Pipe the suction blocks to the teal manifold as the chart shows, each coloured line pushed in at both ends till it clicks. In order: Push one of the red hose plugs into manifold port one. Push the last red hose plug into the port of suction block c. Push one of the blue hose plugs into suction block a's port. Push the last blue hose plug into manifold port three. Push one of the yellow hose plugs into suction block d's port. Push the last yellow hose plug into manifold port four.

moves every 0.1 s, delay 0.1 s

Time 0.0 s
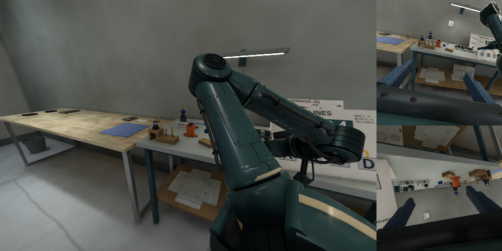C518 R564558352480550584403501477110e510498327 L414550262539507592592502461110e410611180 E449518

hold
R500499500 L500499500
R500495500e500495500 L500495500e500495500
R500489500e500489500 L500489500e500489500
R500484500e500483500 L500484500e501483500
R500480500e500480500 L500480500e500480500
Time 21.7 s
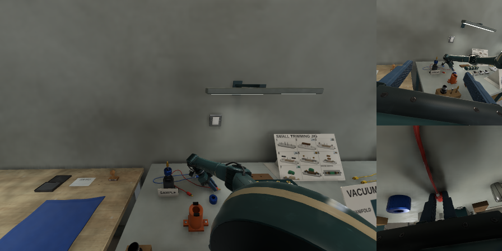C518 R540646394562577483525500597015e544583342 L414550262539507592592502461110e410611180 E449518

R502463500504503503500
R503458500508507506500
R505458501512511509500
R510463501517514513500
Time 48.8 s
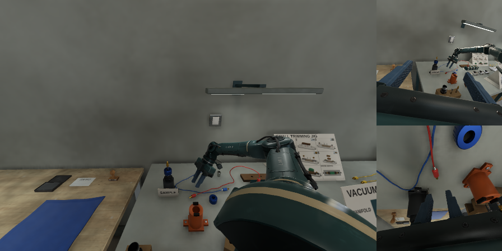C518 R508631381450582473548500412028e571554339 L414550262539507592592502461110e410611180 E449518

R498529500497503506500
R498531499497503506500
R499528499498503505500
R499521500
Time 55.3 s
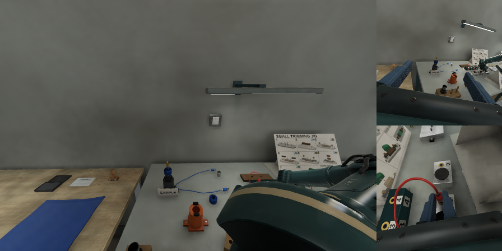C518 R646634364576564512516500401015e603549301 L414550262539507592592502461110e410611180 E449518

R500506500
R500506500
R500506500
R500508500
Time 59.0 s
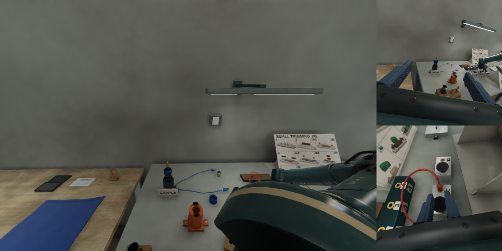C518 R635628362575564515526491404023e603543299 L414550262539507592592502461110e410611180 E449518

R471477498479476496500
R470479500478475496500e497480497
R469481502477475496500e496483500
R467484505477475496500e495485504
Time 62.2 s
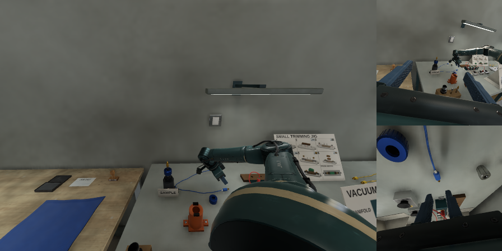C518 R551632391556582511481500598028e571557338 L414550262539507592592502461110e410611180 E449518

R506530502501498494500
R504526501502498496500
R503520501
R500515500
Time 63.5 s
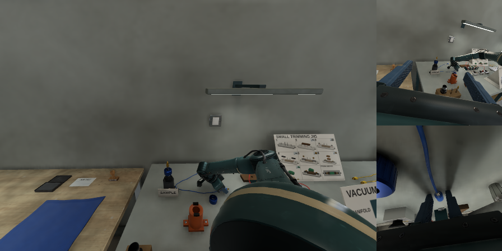C518 R554647392563576514479500598028e565567340 L414550262539507592592502461110e410611180 E449518

hold
hold
hold
hold
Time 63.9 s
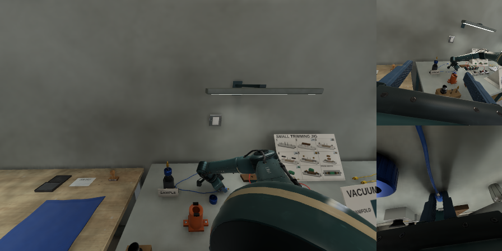C518 R553647392563577514478500598014e565567340 L414550262539507592592502461110e410611180 E449518

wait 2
R500499500
R501493500
R501486500
R502476498501499503500
R503469497501499506500
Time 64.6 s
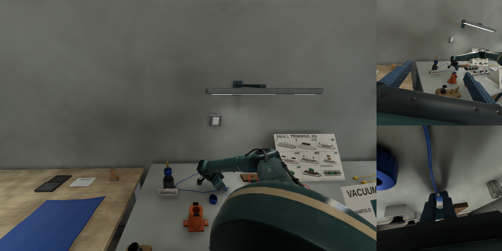C518 R554643392562577514478500598014e568563339 L414550262539507592592502461110e410611180 E449518

R505468496502499512500
R505474495503499518500
R505481492504501525500
R504488490504503530500e530458471
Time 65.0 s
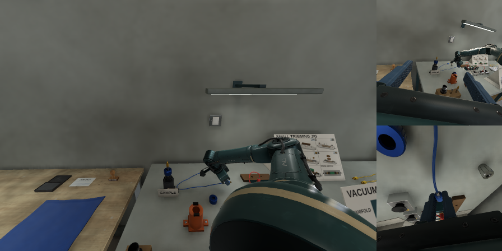C518 R555631390545588519477491597015e580546332 L414550262539507592592502461110e410611180 E449518

R505493489503506532500
R506495489501510532500
R507495490501514530500
R507495491501517529500
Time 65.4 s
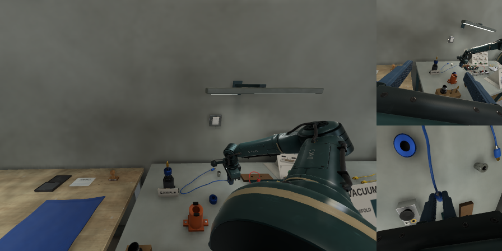C518 R557628385509598520492481598014e588535322 L414550262539507592592502461110e410611180 E449518

R508496490500519527500
R509496491499521525500e518504474
R508497491499523522500e517507474
R509497491499525520500
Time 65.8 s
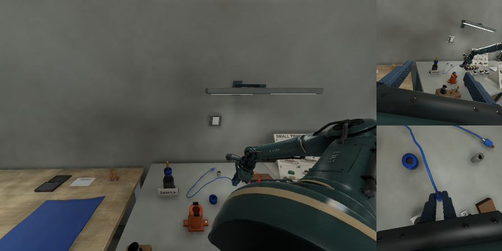C518 R561626381476594523527483595014e596532311 L414550262539507592592502461110e410611180 E449518

R510497491500526518500
R511497493501528517500
R511498493501530514500
R513498493502531512500
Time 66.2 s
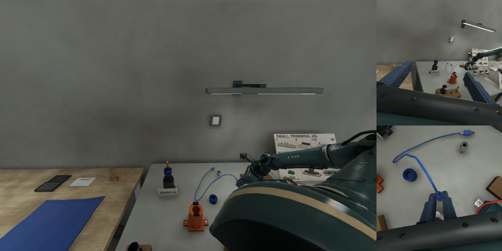C518 R565625378462584539568497573014e602533298 L414549262539507592592502461110e410611180 E449518

R514499493503532510500
R515499493504532508500
R515499493505532505500
R515499494506533503500
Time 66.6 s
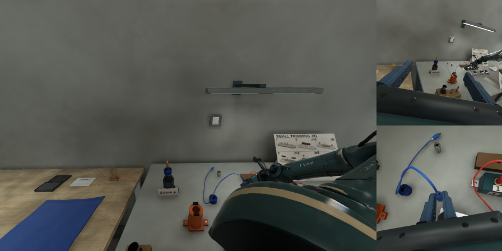C518 R570624375472578556592505539014e601527296 L414549262539507592592503461110e410611180 E449518

R516500494507532500500
R518500493508531498500
R521502489507528496500
R522504486506523495500
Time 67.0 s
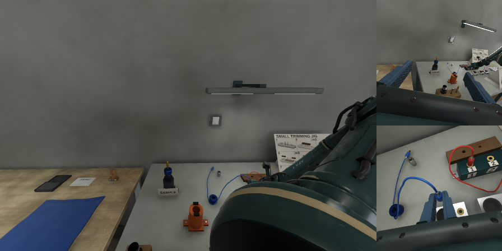C518 R578624372501571570600505494015e592517306 L414549262539507592592502461110e410611180 E449518

R521509486505516496500
R519512487503510497500
R512514491
R507514494
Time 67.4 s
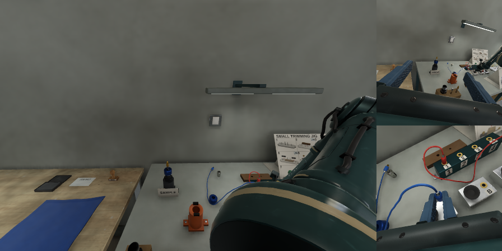C518 R587628365524565572595500468015e591521312 L414549262539507592592502461110e410611180 E449518

R503511498
R501506500
R500503500
hold
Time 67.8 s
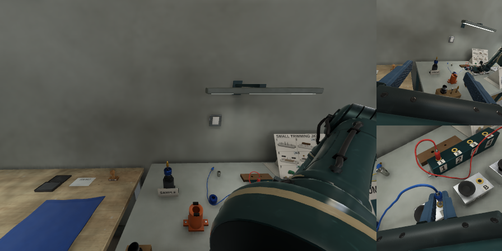C518 R588632364524565572595500468015e591524313 L414549262539507592592502461110e410611180 E449518

hold
hold
hold
hold
R500500500501501500500
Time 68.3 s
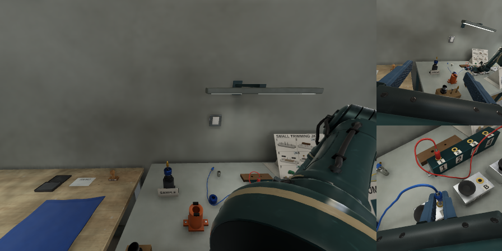C518 R588632364524565572595500468015e591524313 L414549262539507592592502461110e410611180 E449518

hold
R500500500500500500500
hold
hold
hold
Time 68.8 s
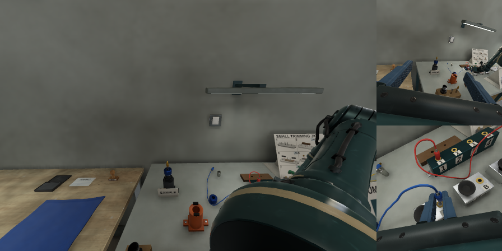C518 R588632364525565572595500468015e591524314 L414549262539507592592502461110e410611180 E449518

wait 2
R499501499
R497502498
R496504498
R496504498e502505501
R497504499
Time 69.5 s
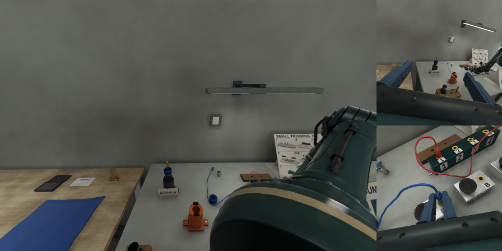C518 R587633364525565572595500468015e591525314 L414549262539507592592502461110e410611180 E449518

R499505499
R500506500
R500506500
R500506500
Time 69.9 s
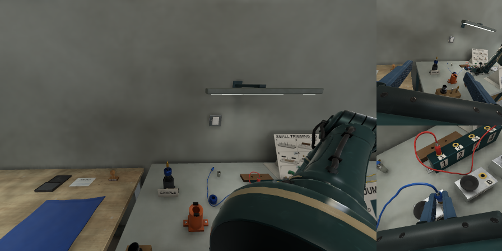C518 R586636364525565572595500468015e591528316 L414550262539507592592502461110e410611180 E449518

R500506500
R500507500
R500508500
R500508500
